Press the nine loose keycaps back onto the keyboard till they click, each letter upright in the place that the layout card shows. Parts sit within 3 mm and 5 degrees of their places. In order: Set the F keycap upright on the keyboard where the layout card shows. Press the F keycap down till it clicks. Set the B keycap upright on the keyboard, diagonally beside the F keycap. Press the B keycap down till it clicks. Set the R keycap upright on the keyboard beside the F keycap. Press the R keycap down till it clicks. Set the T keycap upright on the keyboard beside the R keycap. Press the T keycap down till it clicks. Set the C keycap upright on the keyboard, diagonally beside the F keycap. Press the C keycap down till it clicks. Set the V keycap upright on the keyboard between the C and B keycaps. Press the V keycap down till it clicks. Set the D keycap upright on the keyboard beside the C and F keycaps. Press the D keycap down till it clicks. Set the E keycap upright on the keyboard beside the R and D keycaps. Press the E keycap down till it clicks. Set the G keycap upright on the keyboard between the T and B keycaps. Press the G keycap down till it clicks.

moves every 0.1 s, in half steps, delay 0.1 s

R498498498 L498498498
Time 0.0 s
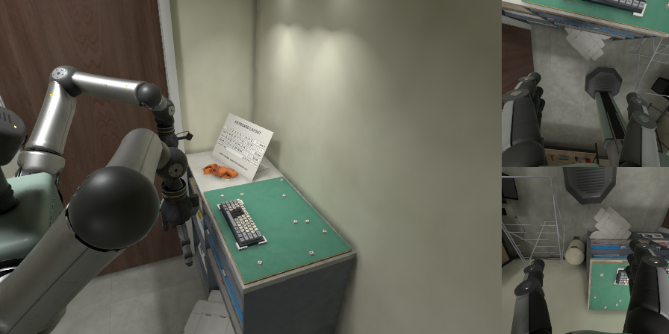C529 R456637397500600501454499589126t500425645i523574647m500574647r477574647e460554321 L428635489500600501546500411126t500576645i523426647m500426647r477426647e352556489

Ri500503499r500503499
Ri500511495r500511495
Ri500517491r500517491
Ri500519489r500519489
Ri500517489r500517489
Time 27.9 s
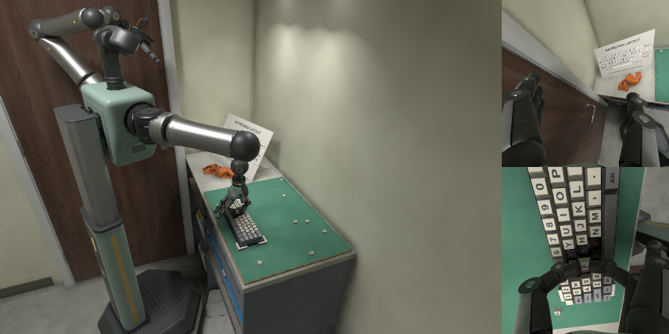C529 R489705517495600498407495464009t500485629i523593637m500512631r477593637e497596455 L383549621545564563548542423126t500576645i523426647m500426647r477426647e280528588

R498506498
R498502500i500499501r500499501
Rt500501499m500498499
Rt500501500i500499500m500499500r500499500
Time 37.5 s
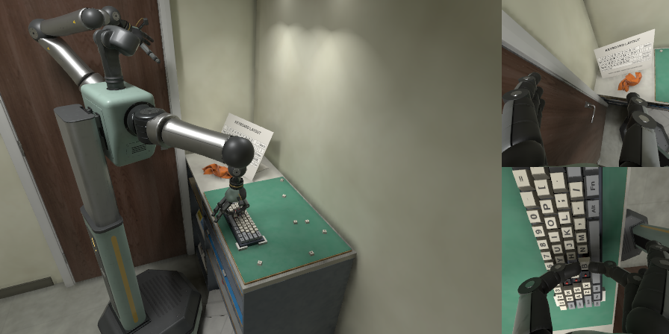C529 R487703509495600498407495464009t500485629i523591637m500511631r477590638e492596446 L383549621545564563548542423126t500576645i523426647m500426647r477426647e280528588

R498510496
R498510498e504496504
R500510500
R500506500
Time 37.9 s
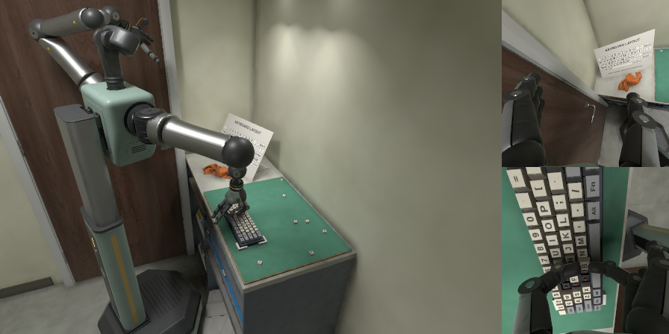C529 R487705508495600498407495464009t500485629i523591637m500511631r477590638e493596447 L383549621545564563548542423126t500576645i523426647m500426647r477426647e281528588

R498502500
Rm500499499
Rt500499500m500501501
Rm500503501
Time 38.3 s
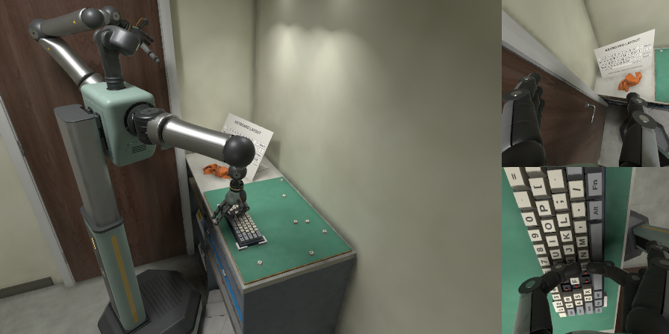C529 R487706508495600498407495464005t500486629i523591637m500509629r477590638e493596447 L383549621545564563548542423126t500576645i523426647m500426647r477426647e281528588

Rt500498500m500503501
Rm500503501
Rt500497500m500503500
hold
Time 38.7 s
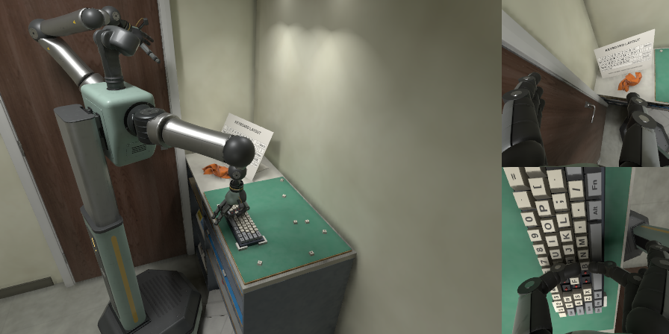C529 R487706508495600498407495464010t500484628i523591637m500512631r477590638e493596447 L383549621545564563548542423126t500576645i523426647m500426647r477426647e281528588

hold
hold
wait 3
R496496500
R494494502t500502501i500511492m500498500r500512491
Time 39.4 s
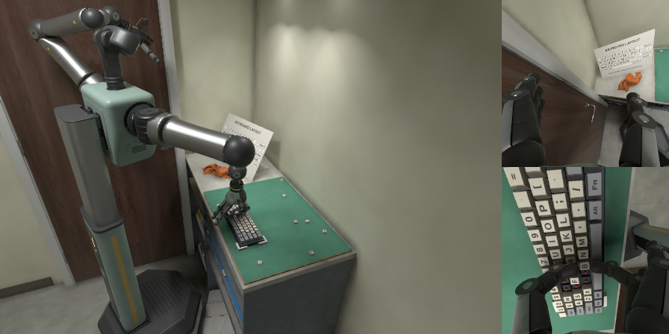C529 R487705508495600498407495464014t500482628i523591637m500514630r477590638e493596447 L383549621545564563548542423126t500576645i523426647m500426647r477426647e281528588

R496494502t500506500m500495500
Rt500506500
Rt500505500m500495500
Rt500504500m500495500
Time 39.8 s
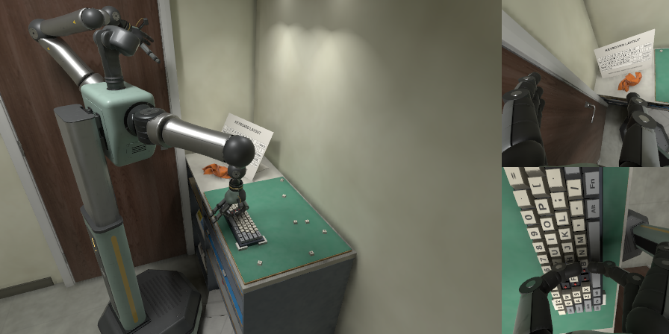C529 R487705508495600498407495464004t500487629i523602630m500509631r477602630e493596447 L383549621545564563548542423126t500576645i523426647m500426647r477426647e281528588

Rt500503500i500501499m500495500
Rt500504500
Rt500504500
Rt500504500
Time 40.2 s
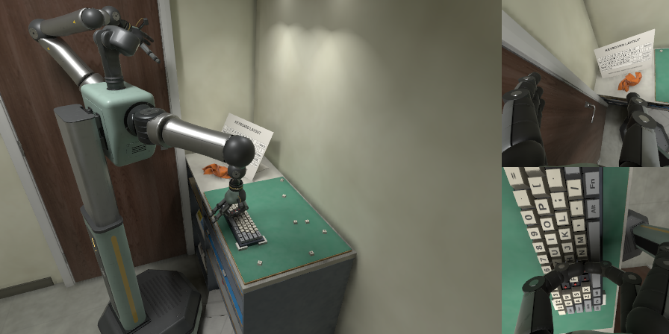C529 R487705508495600498407495464000t500491629i523603629m500506631r477602629e493596447 L383549621545564563548542423126t500576645i523426647m500426647r477426647e281528588

R498504500t500501499i500499501m500497498r500499501
R498510500t500501498i500495504m500495497r500496504
R500512500i500494505r500494505
R498516498i500494505m500495498r500494505
